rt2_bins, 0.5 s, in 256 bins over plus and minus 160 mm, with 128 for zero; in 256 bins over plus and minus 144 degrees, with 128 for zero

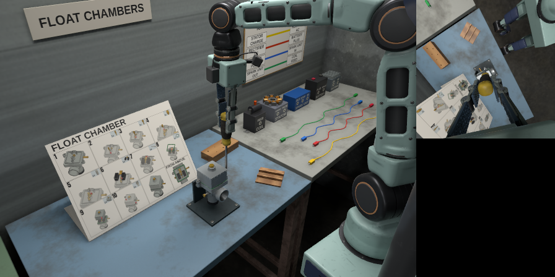R 419 153 303, 0 1 -100, -99 11 0, 31. Base. Camera -198 622 719, 71 -47 -52, -56 -82 -3

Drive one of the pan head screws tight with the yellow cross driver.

0 129 127 128 128 128 183 215 128 128 128
